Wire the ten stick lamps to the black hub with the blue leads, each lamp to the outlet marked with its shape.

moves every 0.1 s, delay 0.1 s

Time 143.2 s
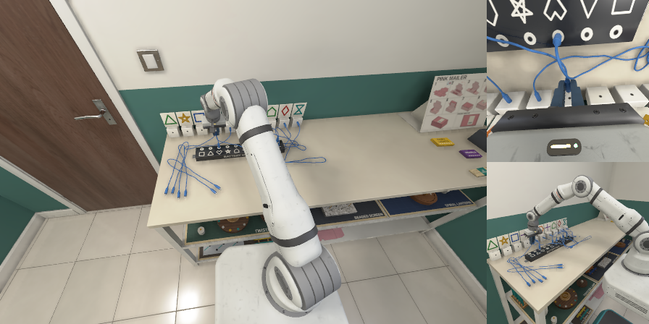C549 R465663437497597525401500486010e501562349

R499500508
R500499503500501501500
hold
R500500500500500500500
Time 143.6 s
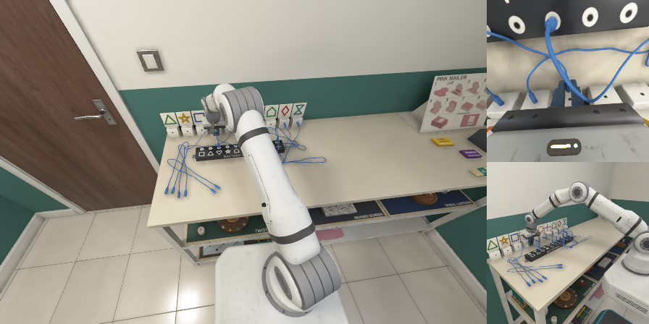C549 R465664441496597525401500487010e501564350

hold
hold
R499500506
R498499512
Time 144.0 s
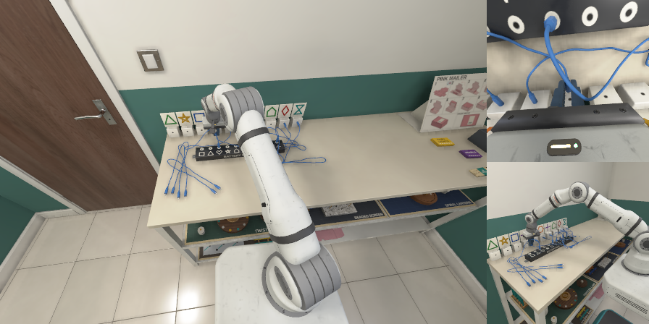C549 R464664441497597525401500487010e500564351

R498500514
R499500510
R500500507
R499499506
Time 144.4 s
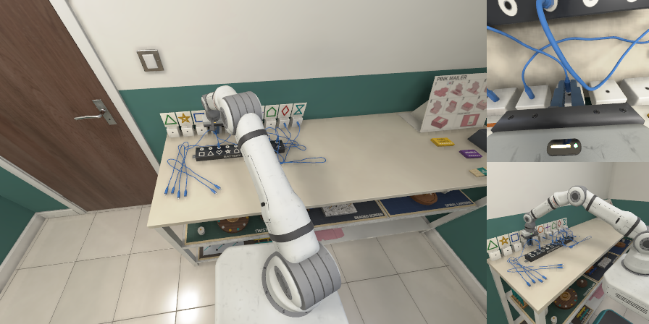C549 R464664446497597525401500487010e500569353

R499499506
R500499506
hold
hold
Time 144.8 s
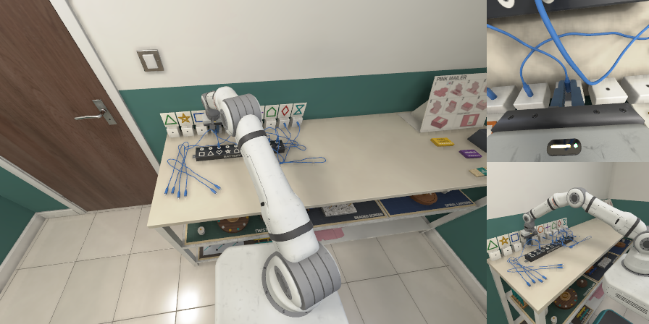C549 R463664447497597524401500486010e500571354

hold
R500499506502500500500
R500499510503501500500
R499499512
R499499512503500501500
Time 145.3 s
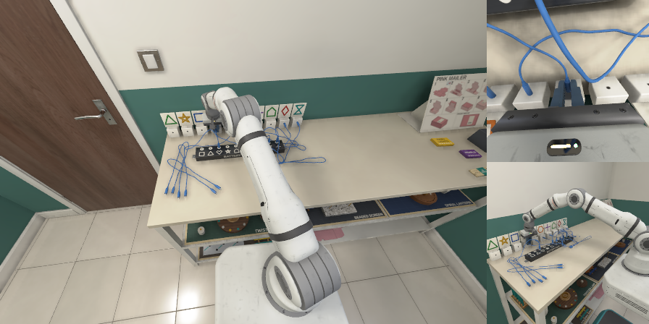C549 R463664449497597525401500487010e500572355

hold
hold
R500499505502501500500
R501499499501501500500
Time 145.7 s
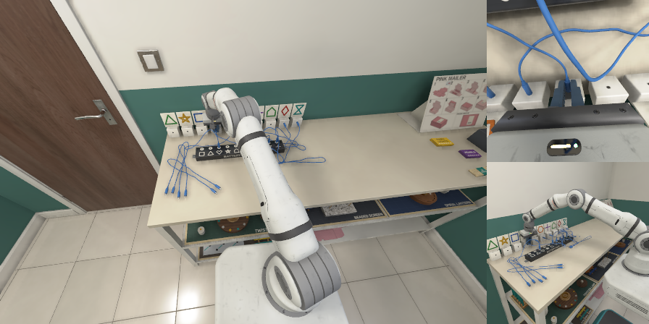C549 R463664449497597525401500486010e500572355

R501499498
R501499498500500500500
hold
hold
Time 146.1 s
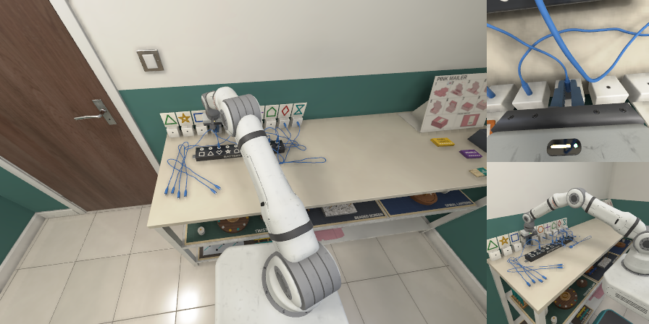C549 R463664448496597526401500486010e500571354

R501499498500501500510
R501499498500501500509
hold
hold
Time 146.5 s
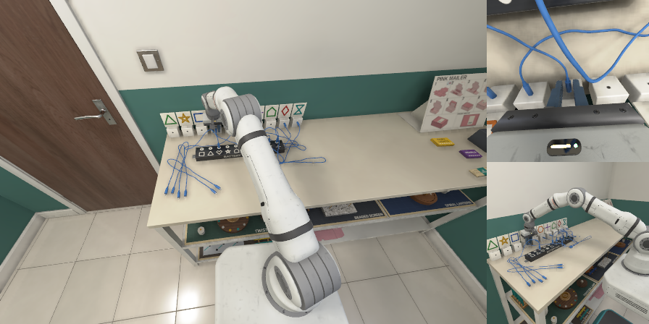C549 R463664448496597526401500487019e500571354

R500498500
R501486498500498500500
R502471496500494499500
R507459490499486499500
R513455483498477498500
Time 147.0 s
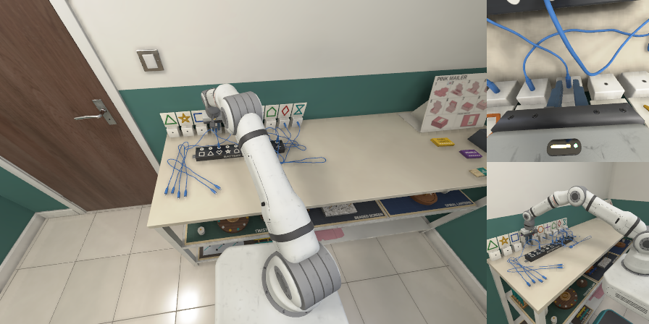C549 R464656447496597525402501482019e502564351

R523461475499472498500
R531470468499471498500
R538481462498472498500
R541487459498473498500
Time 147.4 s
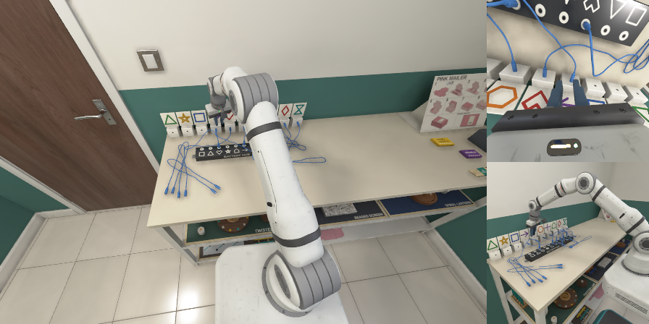C549 R474642436489597521415502447019e511547342

R544492456498474498500
R545494455499475498500
R545497454499475498500
R545499455498475498500
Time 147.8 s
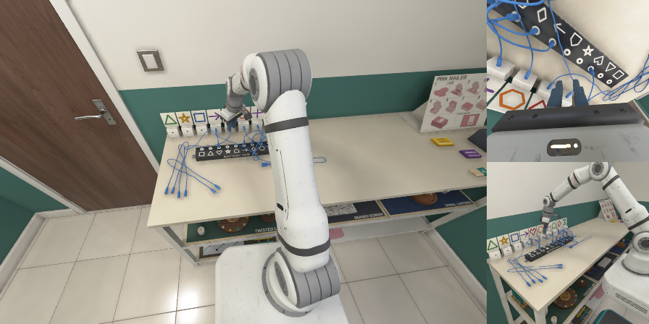C549 R491639419485598515439503420019e522534330

R545501455498475497500
R544502456498474497500
R542505458498472497500
R540509461498471498500
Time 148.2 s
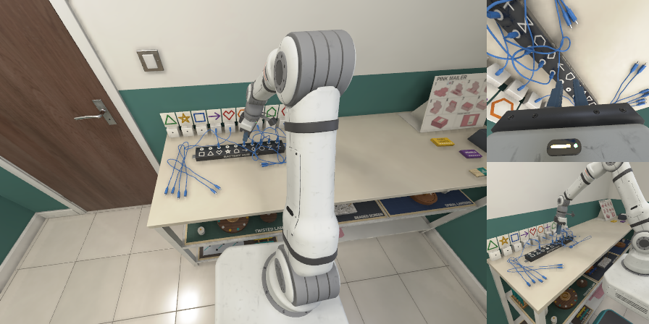C549 R507639403484598508466503406019e528528322

R535515467498470498500
R528520473498469497500
R517528483499473497500
R508531492499479498500
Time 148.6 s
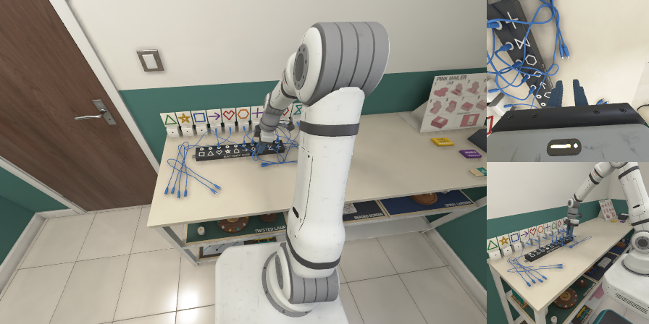C549 R522646388485599499512500401019e534526320

R503522497499488499500
hold
R500500500500499500500
R500500500
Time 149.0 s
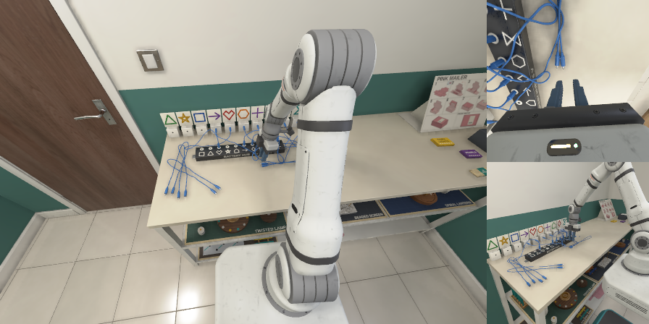C549 R523653387487599496527499404019e534529323

hold
hold
hold
R498505501501501498493
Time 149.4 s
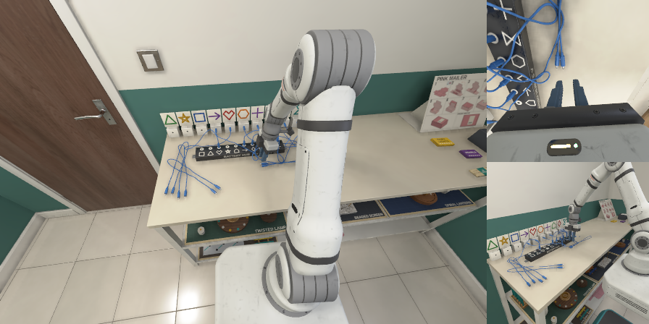C549 R523653387487599496527499404019e534529324

R495512502501501496500
R493517502501501496500
R494517502501501496500
R496517501501501496500
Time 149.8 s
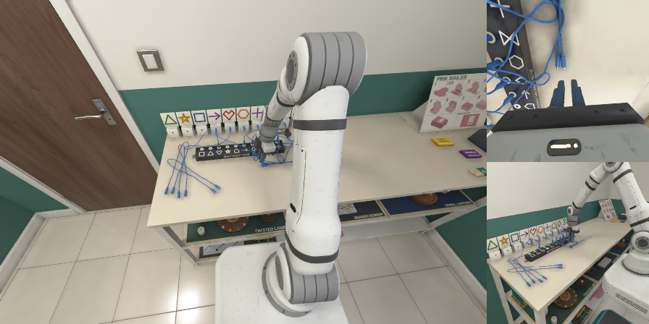C549 R521658388491600497526499403012e532531327

R496518501501501496500
R496519501501501497500
R497519501501501497500
R498519501501501497500
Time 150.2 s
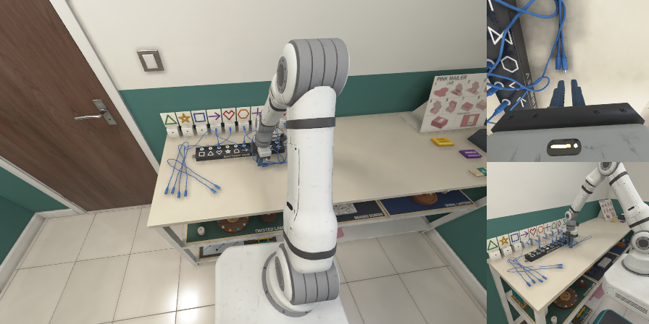C549 R520665388496600498524499403012e529534331

R498518500
R500513500
R504507501
R508502502
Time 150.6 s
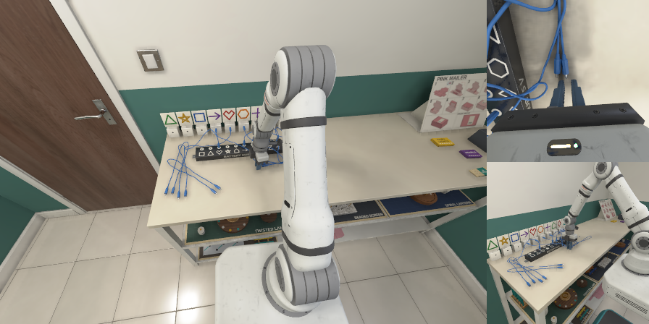C549 R520672388498600499524499403012e528537335

R511500502
R509500501
hold
hold
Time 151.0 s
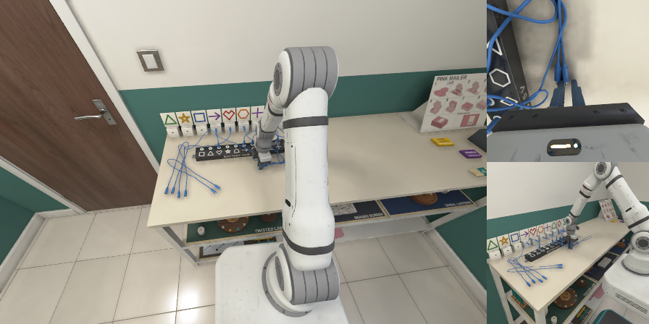C549 R523672389498600499524499403012e530537335

R500499500500500500488
hold
hold
hold
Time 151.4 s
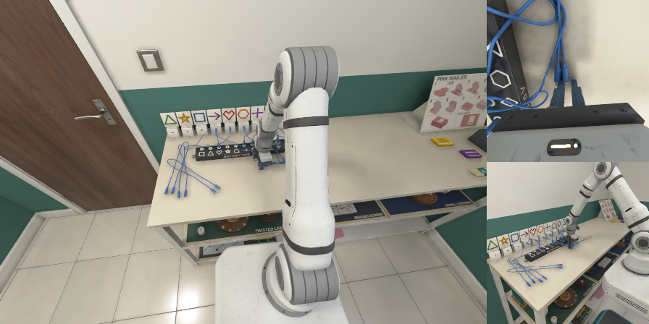C549 R523672389498600499524499403007e530537335

hold
hold
hold
hold
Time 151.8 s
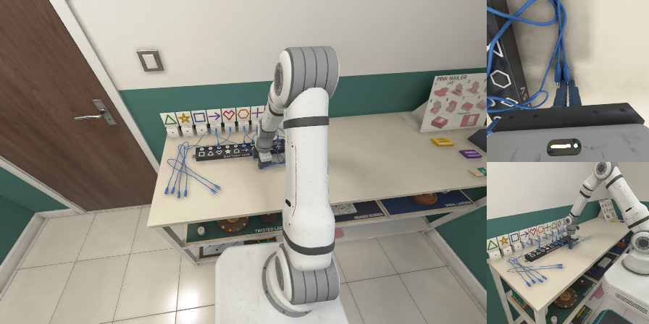C549 R523672389498600499524499403004e530537335

R499498497
R498496493
R496496487
R495498484
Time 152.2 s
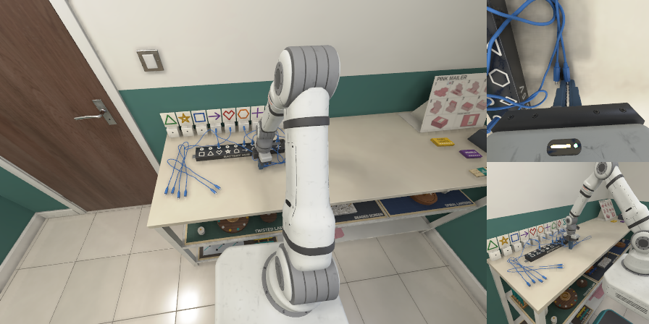C549 R523671387498600499524499403004e529536333

R496502486
R497504491
R499503495
hold
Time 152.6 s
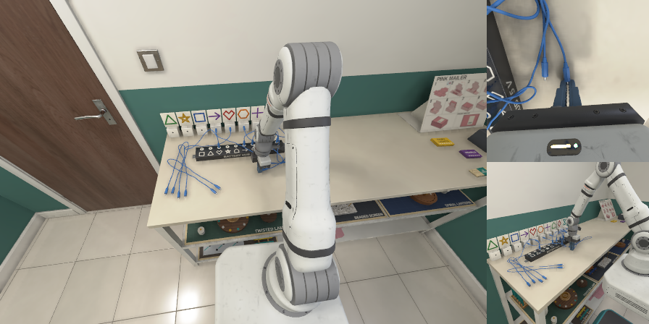C549 R521672383498600499524499403004e529535332

hold
hold
R500500500500500500515
hold
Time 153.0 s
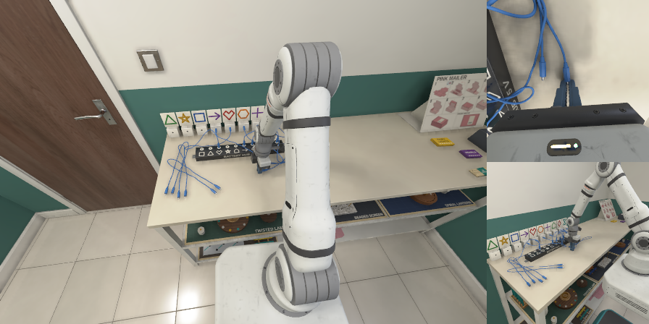C549 R521672382498600499524499403004e529535332

hold
hold
R500498501
R504491507500501501500
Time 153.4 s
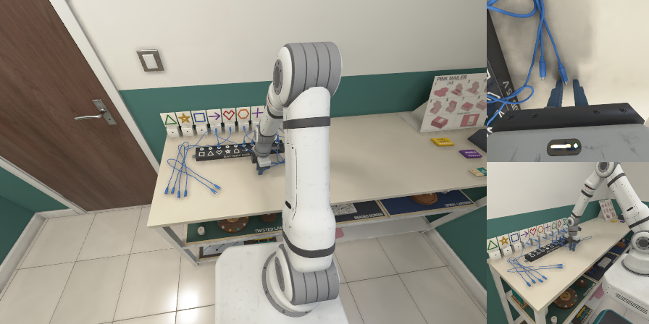C549 R521672382498600499524499403019e529535332

R509483514500502503500
R514473522499506508500
R516470526498509513500
R514482523498511516500
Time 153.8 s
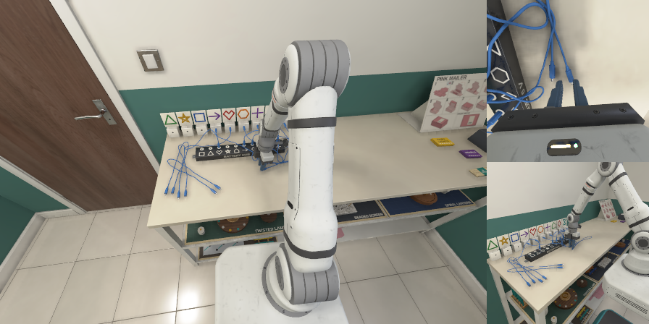C549 R524666387493600499520500402019e532533331

R510498516498510515500
R505506508498506509500
hold
hold
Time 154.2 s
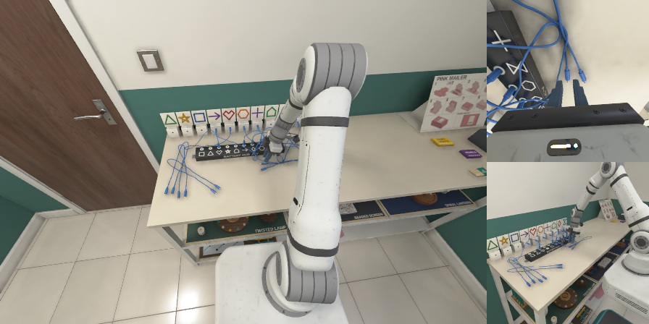C549 R528663394474597497508499400019e540536334

hold
hold
hold
hold
R500501499
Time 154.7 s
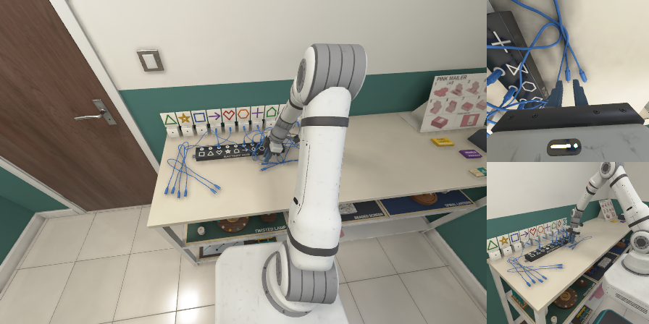C549 R528662394474597497508499400019e540536334

R500501498
hold
hold
hold
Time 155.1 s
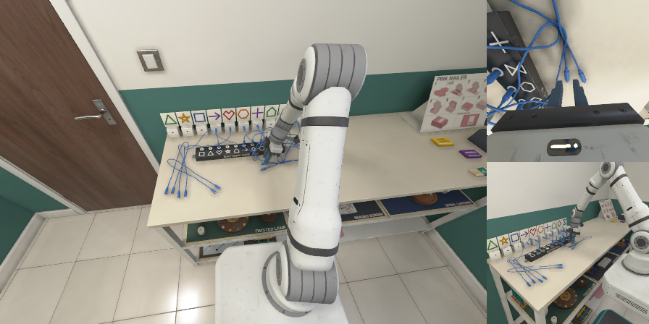C549 R528663394475597497508499400019e540536334

R494503500500501500500
R489508500500502500500
R488514499500502500500
R492518499500502500500
R496516499
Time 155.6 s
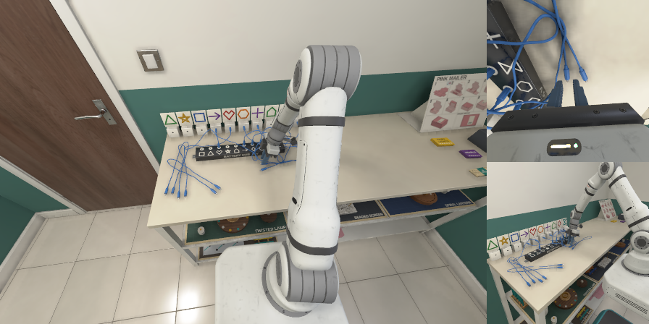C549 R525666394475597498506499400019e538537335

R499513499
R500508500
R501505500
R504502500
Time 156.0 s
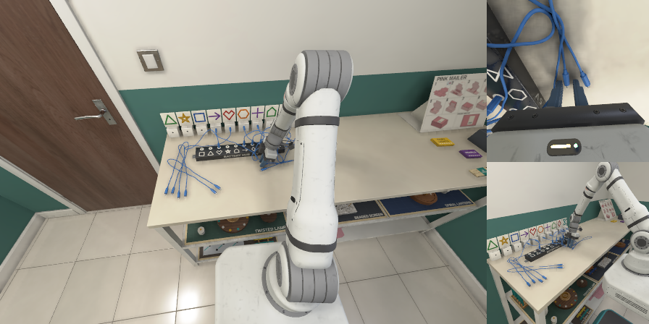C549 R524671393474597498504499400019e538540339

R507501500
R510501500
R510501500
R507501500
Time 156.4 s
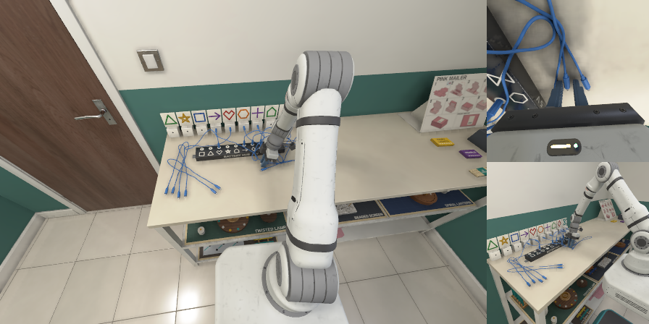C549 R527672394474597498504499400019e540540339

R504501500
hold
hold
hold
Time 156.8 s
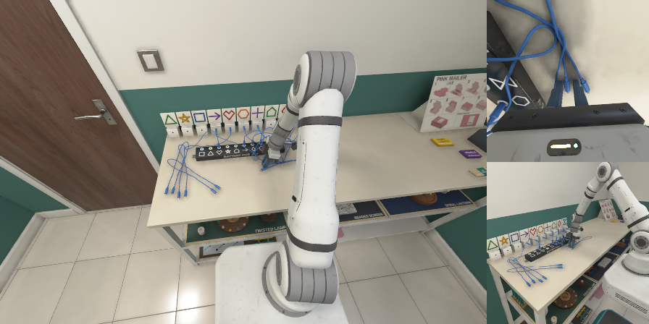C549 R528672394474597498505499400019e540540339

hold
R501502500500500500481
hold
hold
hold
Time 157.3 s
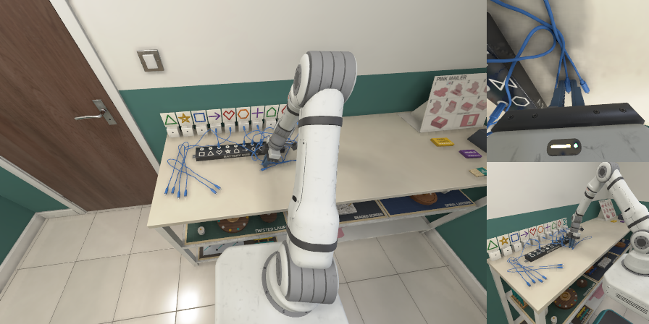C549 R528672394474597498505499400011e540540339

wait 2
R500487501
R500470501500502500500
R500449502500507500500
R501438504500513500500
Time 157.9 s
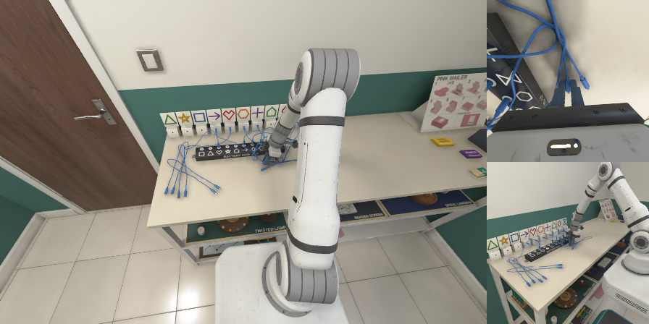C549 R528667394474597498504499400010e540537335

R504436511500520500500
R507442519500525500500
R511454531500529500500
R514466540500530500500
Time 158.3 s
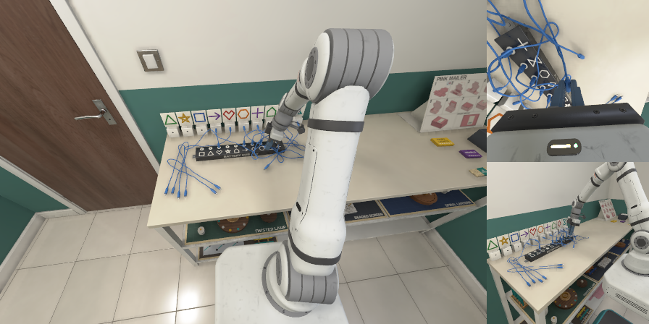C549 R530640400475597507474500404010e540527321

R516480547500531500500
R517491551500532500500
R518503552500532500500
R518513552501531500500
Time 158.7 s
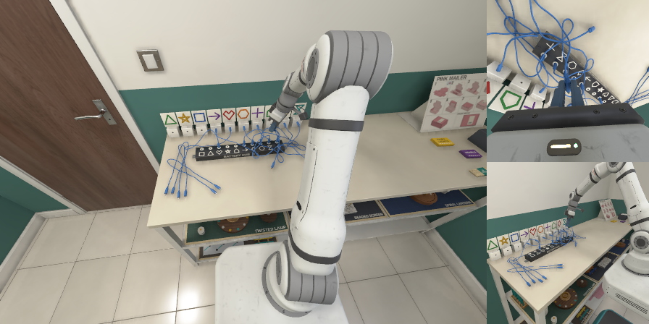C549 R536633419480597516435499424010e541532329

R517524548501531500500
R514534544501531500500
R511545537501529500500
R508552531501527500500
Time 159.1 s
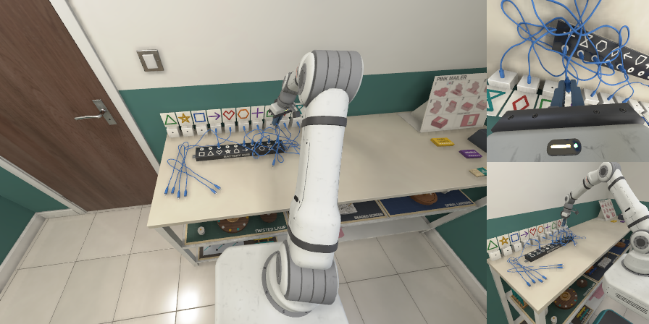C549 R542643437489597523410500457010e542545343

R504552526501523500500
R500545524501518500500
R498528521501510500500
R498511516500504500500
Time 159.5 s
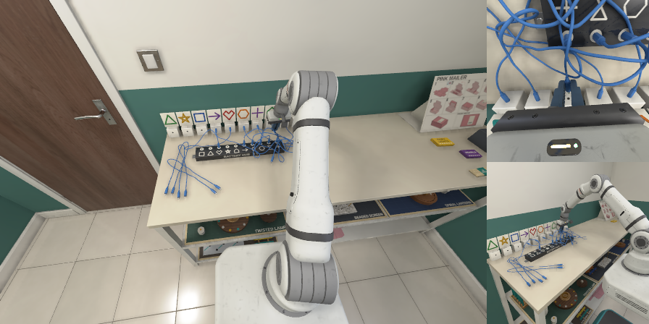C549 R544661447496597525401500483010e542555352

R499501509
hold
R500500500
hold
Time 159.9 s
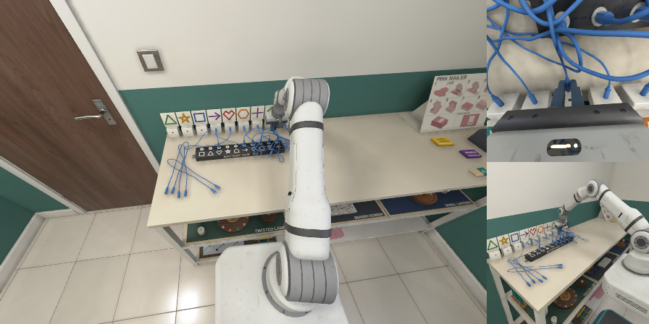C549 R543664451496597525401500487010e541560355

hold
hold
hold
R500499501
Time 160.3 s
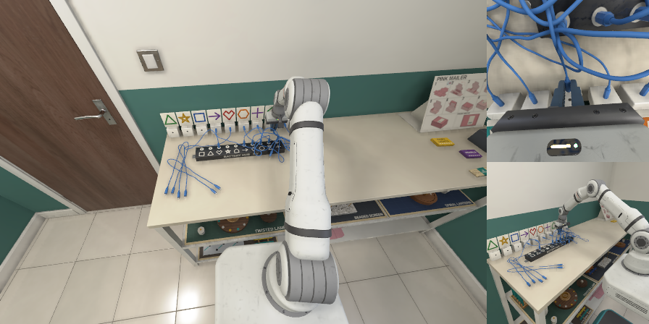C549 R543664451496597525401500487010e541560355

hold
hold
hold
R499500506
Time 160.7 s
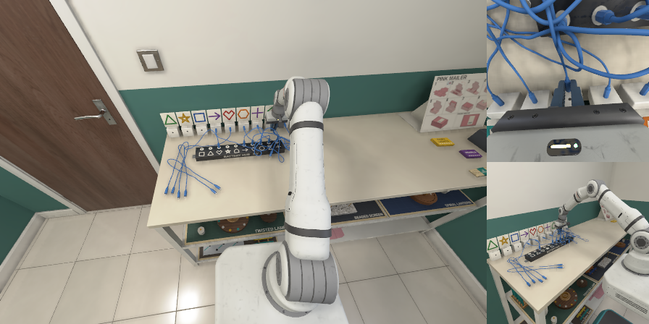C549 R543664451496597525401500487010e541560356

R498500512
R498501513
R499501509
R499499507
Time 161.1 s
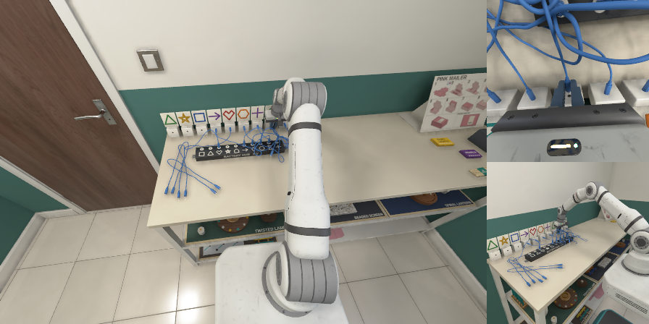C549 R543664455496597525401500487010e541563357

R499499507501500500500
R499500508
R499500509502500500500
R499500512
